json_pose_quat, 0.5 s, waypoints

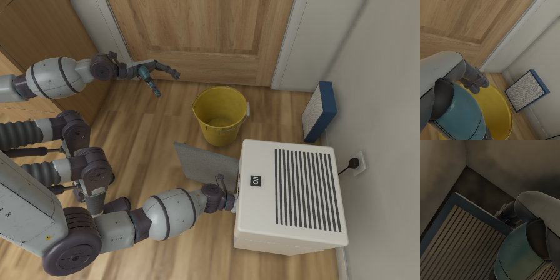R 596 -592 269, 46 -49 -74, 51 -54 67, 119, tips 21 -15 151, 30 134 152, 6 133 153. L 555 26 493, 33 -83 -44, -88 -44 17, 119, tips 21 13 152, 30 -130 154, 6 -130 154. Camera 316 -631 1172, 27 42 -87, 79 -61 -4
{"right": {"position": [0.596, -0.592, 0.269], "rotation": [0.333, 0.868, 0.345, 0.131], "gripper": 0.119, "thumb": [0.021, -0.015, 0.151], "index": [0.030, 0.134, 0.152], "middle": [0.006, 0.133, 0.153]}, "left": {"position": [0.555, 0.026, 0.493], "rotation": [0.337, 0.744, -0.407, 0.409], "gripper": 0.119, "thumb": [0.021, 0.013, 0.152], "index": [0.030, -0.130, 0.154], "middle": [0.006, -0.130, 0.154]}}

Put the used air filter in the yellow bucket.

{"right": {"position": [0.596, -0.592, 0.268], "gripper": 0.083, "thumb": [0.022, 0.018, 0.156], "index": [0.030, 0.110, 0.157], "middle": [0.006, 0.118, 0.154]}, "left": {"position": [0.556, 0.026, 0.493]}}
